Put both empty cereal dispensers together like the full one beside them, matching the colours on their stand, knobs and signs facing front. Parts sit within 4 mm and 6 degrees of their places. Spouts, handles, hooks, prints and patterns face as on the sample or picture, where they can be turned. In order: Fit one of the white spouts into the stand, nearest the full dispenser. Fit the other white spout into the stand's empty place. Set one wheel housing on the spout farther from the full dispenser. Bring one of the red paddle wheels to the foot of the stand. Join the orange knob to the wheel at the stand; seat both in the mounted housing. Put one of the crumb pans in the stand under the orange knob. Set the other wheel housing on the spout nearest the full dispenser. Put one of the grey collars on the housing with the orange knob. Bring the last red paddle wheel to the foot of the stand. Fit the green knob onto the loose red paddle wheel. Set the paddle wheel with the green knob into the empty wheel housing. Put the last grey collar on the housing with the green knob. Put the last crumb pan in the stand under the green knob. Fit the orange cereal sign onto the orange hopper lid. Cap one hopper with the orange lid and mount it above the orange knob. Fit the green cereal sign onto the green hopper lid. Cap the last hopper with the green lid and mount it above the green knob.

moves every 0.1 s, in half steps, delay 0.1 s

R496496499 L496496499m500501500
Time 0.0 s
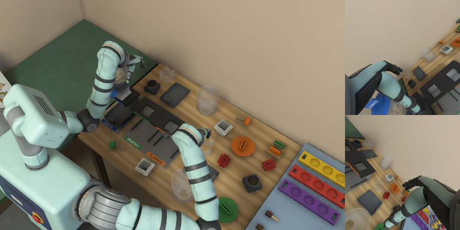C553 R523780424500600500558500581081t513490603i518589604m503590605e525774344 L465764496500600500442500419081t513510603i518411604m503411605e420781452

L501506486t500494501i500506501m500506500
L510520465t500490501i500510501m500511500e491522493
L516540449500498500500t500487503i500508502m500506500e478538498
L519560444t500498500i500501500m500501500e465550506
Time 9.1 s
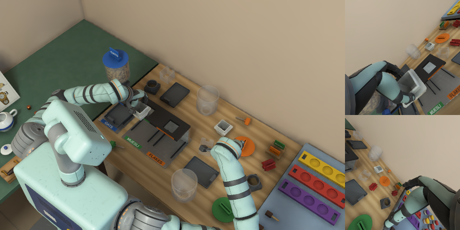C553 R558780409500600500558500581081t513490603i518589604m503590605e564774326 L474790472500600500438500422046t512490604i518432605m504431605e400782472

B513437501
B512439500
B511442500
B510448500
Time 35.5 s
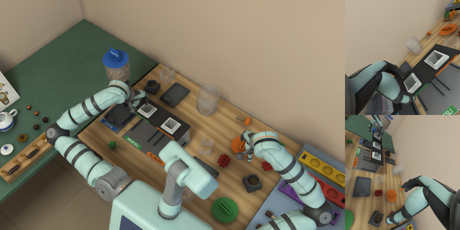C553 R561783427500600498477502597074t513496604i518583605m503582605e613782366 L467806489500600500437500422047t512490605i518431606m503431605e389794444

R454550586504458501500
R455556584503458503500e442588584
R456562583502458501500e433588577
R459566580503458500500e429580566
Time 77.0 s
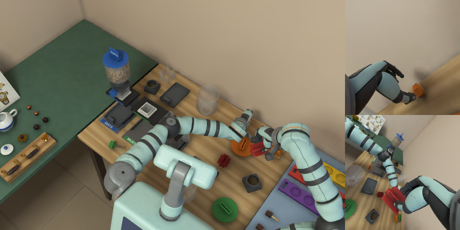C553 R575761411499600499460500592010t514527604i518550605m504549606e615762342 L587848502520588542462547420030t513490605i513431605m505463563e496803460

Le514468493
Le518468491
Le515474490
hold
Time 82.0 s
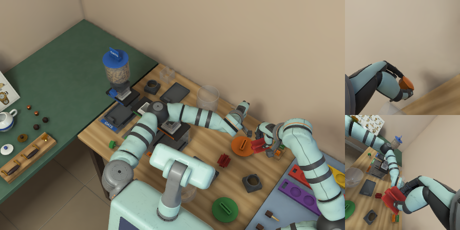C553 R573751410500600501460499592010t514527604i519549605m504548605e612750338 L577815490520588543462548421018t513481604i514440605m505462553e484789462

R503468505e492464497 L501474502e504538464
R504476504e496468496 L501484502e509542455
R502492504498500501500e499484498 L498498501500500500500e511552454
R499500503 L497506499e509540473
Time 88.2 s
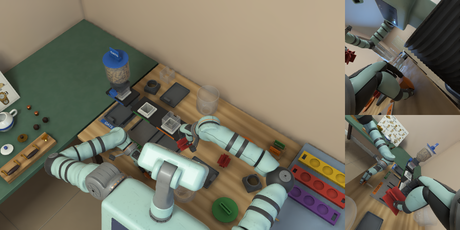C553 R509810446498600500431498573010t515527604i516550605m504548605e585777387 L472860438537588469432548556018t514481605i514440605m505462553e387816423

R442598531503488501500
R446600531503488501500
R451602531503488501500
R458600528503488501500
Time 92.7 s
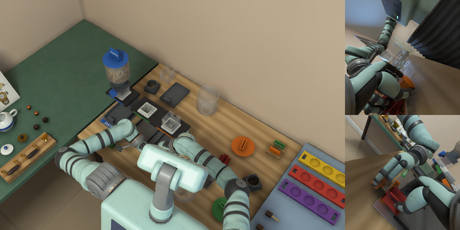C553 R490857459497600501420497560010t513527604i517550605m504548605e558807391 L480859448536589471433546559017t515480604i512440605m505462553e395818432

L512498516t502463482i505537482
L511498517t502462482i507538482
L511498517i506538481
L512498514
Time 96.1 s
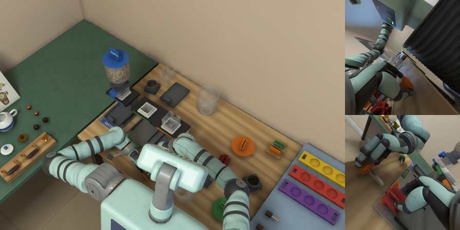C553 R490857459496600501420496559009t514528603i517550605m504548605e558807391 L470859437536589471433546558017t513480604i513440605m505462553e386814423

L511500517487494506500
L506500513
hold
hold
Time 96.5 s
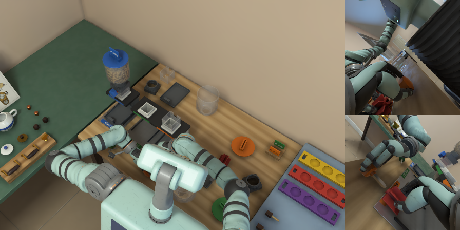C553 R490857459496600501420496559009t514528603i517550605m504548605e558807391 L471859440534588467430547553017t513480604i513440605m505462553e387814426

hold
hold
L503498501504504498500
L503498501506510495500
L500498500504508496500
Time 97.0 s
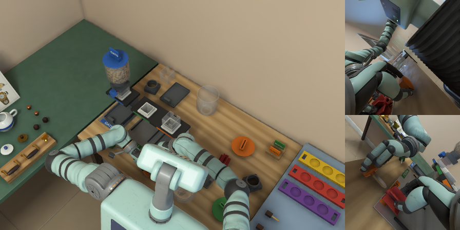C553 R490857459496600501420496559009t514528603i517550605m504548605e558807391 L472859440535588468433547557017t513480604i513440605m505462553e388814426

L500498500
hold
hold
L503498501
L506496504
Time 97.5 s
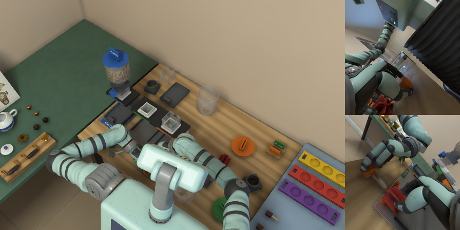C553 R490857459496600501420496559009t514528603i517550605m504548605e558807391 L472859440535588468434547558017t513480604i513440605m505462553e388815427

L507496505
L508498507
L509498509
L510498511
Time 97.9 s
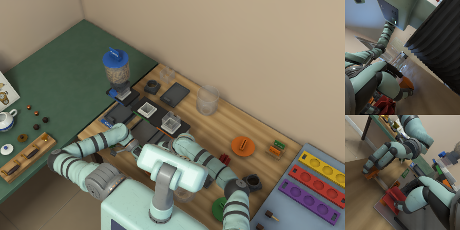C553 R490857459496600501420496559009t514528603i517550605m504548605e558807391 L473859441535588468434547558017t514480604i513440605m505462553e390815428

L512498514502500499500
L516498519
L519498520
L517498521
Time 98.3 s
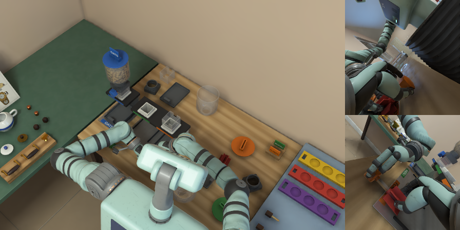C553 R490857459496600501420496560009t514528603i517550605m504548605e558807391 L476859445535588468434547559017t516480604i514440605m505462553e393816431

L516498519
L514498515
L510498511
hold
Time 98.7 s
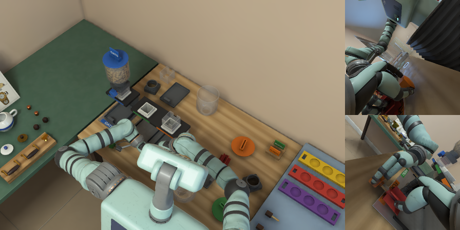C553 R490857459496600501420496560009t513528603i517550605m504548605e558807391 L479859447535588468434547559017t516480604i514440605m505462553e395817433

hold
hold
L505498506
L508498512t501462482
L511498513
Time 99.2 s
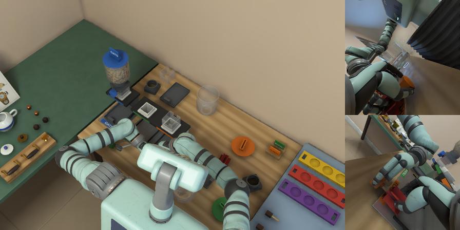C553 R490857459496600501420496560009t513528603i517550605m504549605e558807391 L479859448535588468434547559016t516480604i514440605m505462553e396818434

L512498514
L512498514
L511496513
L509496509
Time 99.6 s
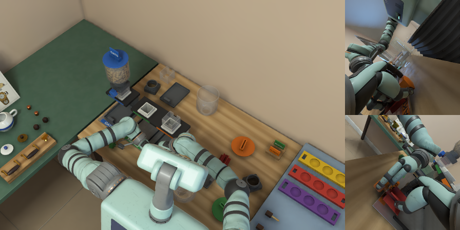C553 R490857459496600501420496560009t513528603i517550605m504549605e558807391 L481859450535588468434547559016t515480604i514440605m505462553e398818435

hold
L501498502
L497498499
hold
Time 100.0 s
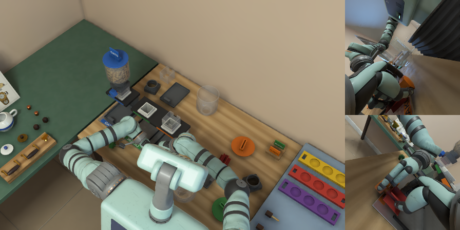C553 R490857459496600501420496560009t513528603i517550605m504549605e558807391 L481859450535588468434547559016t515480604i514440605m505462553e398818435

hold
hold
R502506495
R502498495t501513496i500491497m500494498
R502496495t500504499i500497499m500498499
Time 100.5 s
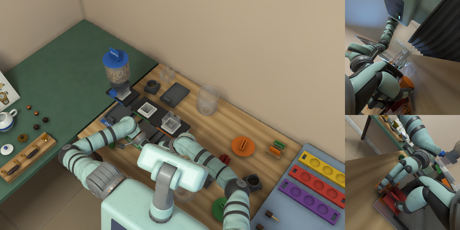C553 R490857459496600501420497560009t513528603i517550605m504549605e559807391 L481859450535588468434547559016t514480604i514439605m505462553e398818435

R499496494t500499500i500501500m500501500 L502496499
Rt500499500i500501500m500501500
Rt500498500i500501500m500502500
Rt501498500i500502500m500502500
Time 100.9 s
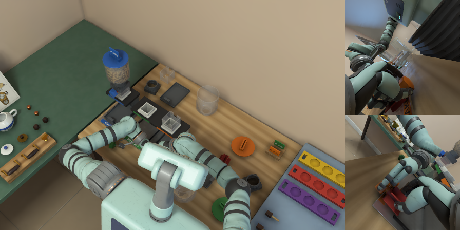C553 R490857459496600501420496560014t512526604i517553605m503551606e559807391 L481859451535588468434547559016t514480604i513440605m505462553e398818435

Rt501495500i500506500m500507500
Rt501487500i500512499m500514499
Rt500485501i500512500m500514500
Rt500486500
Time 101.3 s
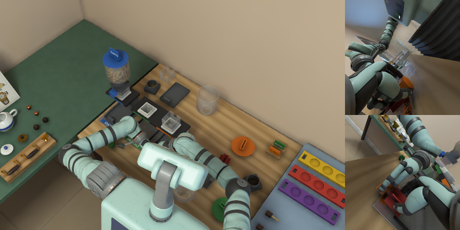C553 R490857459496600501420497560030t513518604i517561605m503560605e559807391 L481859451535588468434547558016t513480604i513440605m505462553e398818435

Rt500494500
Rt500501500
R501496497
R501488497
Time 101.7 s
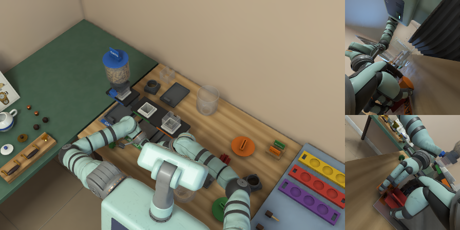C553 R490857459496600501420497560044t513510604i517566605m503567606e559807391 L481859451535588468434547558016t513480604i513440605m505462553e398818435

R503480496i501500500
R507476492
R513474487
R527474478
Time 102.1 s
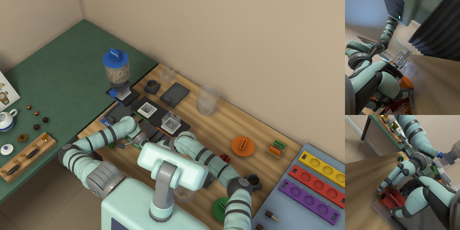C553 R491853458496600501420496560043t513512604i518566605m503567606e562805391 L481859451535588468434547558016t513480604i513440605m505462553e398818435

R538472468t500498500i500503500m500502500
R545462460499504498500
R549450455496510497500 L499494498501500502500
R554432451496512496500 L496472496505500506500
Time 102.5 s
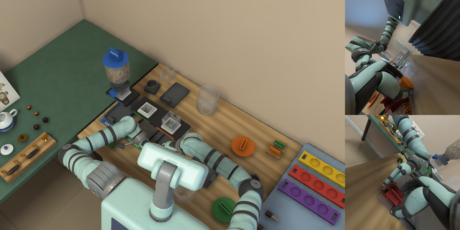C553 R500846451497600501421497562046t513510604i518569605m503568605e576801387 L481859451535588468434547558016t513480604i513440605m505462553e398818435

R559418448495514494500 L493448495512500512500
R561408447493516495500 L487424493521500519500
R561404447493518495500 L484408490527500527500
R559402448493518495500 L487398487531500531500
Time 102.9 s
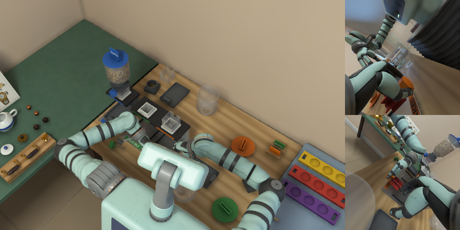C553 R513828440501600498429502571047t513510604i518569605m503569605e591786382 L479847450524595480429531563016t513480604i513440605m505462553e392802439

R559402448493516495500 L495390485534500532500
R558404446493516495500 L508388485532500533500
R558404446491518496500 L521390489531500531500
R557406445492518497500 L537398502529500528500e563456556
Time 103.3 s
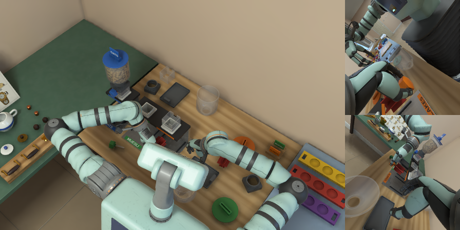C553 R528805428505600492441509580047t513510604i518569605m503569605e601768372 L479820449496600509426491566016t513480604i513440605m505462553e395776446

R557406445494516496500 L546408517527498527500
R559410444491518496500 L553424539526498525500
R559408439491518496500 L554442560524500522500
R560412432491518496500 L540474567520500517500
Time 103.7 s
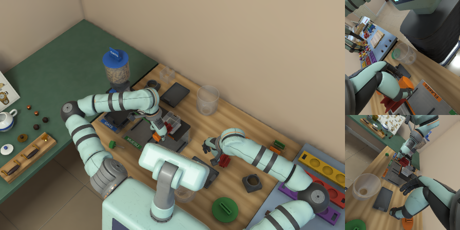C553 R540788417506599488451514586047t513510604i518569605m503569605e607752356 L487805456478594525429467562016t513480604i513440605m505462553e415773460

R560418428492518497500 L522504567515500513500
R558428429492516497500 L509518558512500510500
R557440429494516496500 L502520544509500504500
R551456437494514496500 L500512522
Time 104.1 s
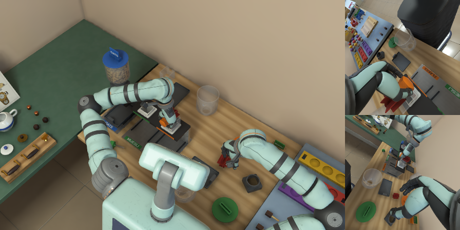C553 R555770400506598482465519592047t513510604i518569605m503569605e610743336 L491807471469588535433453558016t513480604i513439605m505462553e422775463

R542472446492510497500 L500504504
R526486467495506498500
R509494487
L500496500501500502500
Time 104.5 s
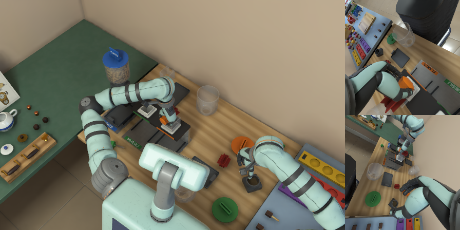C553 R561767392507597479470522593047t513510604i518569605m503569605e611742327 L492808472469588536433453557016t513480604i513439605m505462553e422776463

hold
hold
hold
hold
R499496498 L498496496
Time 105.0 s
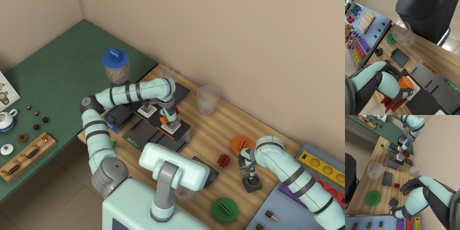C553 R561767392507597478470523593047t513510604i518569605m503569605e611742327 L492808472468588536433452557016t513480604i513439605m505462553e422775463

L498496496
L498496496
hold
hold
L498496496496494500500
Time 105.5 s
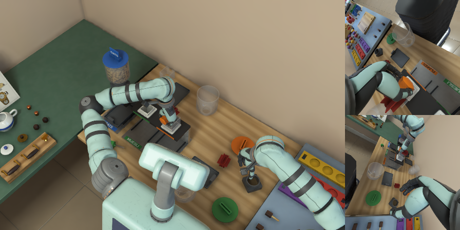C553 R561767392507597478470523593047t513510604i518569605m503569605e611742327 L491808472468588536433452557016t513480604i513439605m505462553e422775463

L497496495492488502500
hold
hold
hold
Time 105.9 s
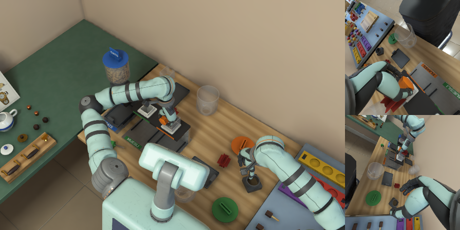C553 R561767392507597478470523593047t513510604i518569605m503569605e611742327 L491808472466589531431454555016t513480604i513439605m505462553e422775463

L499500498
L501504497
L501506497499498498500
L499506498
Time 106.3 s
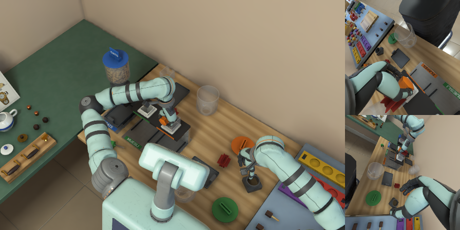C553 R561767392507597478470523593047t513510604i518569605m503569605e611742327 L491809472466589530430454555016t513480604i513439605m505462553e422776463

L499506498
L501506497
L499510498
L499514498
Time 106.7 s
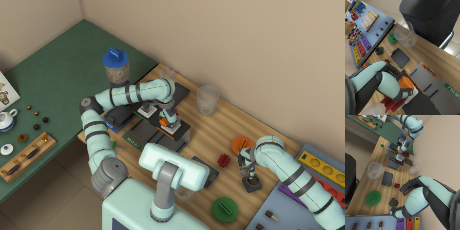C553 R561767392507597478470523593047t513510604i518569605m503569605e611742327 L491812472466589530430455555016t513480604i513439605m505462553e422777463

L499518498
L499522498
L498520496
L499516498
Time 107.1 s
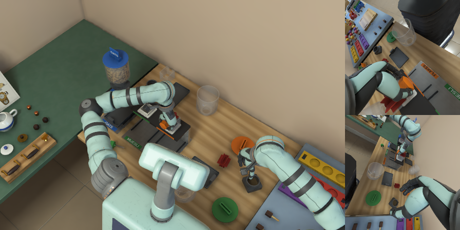C553 R561767392507597478470523593047t513510604i518569605m503569605e611742327 L491817472466589530430455555016t513480604i513439605m505462553e421780463

L501514497
L501508497
L499502498
hold
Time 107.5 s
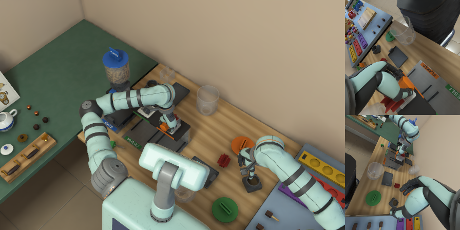C553 R561767392507597478470523593047t513510604i518569605m503569605e611742327 L491819472466589530430455555016t513480604i513439605m505462553e421781463

hold
Lt502471489i504530488
Lt500489498i501511498
Lt500501500i499500500
Li499499500
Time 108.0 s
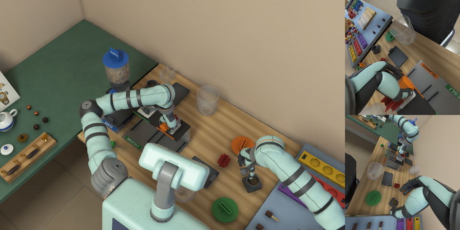C553 R561767392507597478470523593047t513510604i518569605m503569605e611742327 L491819472466589530430455555019t512481605i513439606m505462553e421781463

Lt501501500i500498500
Lt501501500i500498500
Lt501506500i500495500m500500501
Lt500510499i500491499m500501505
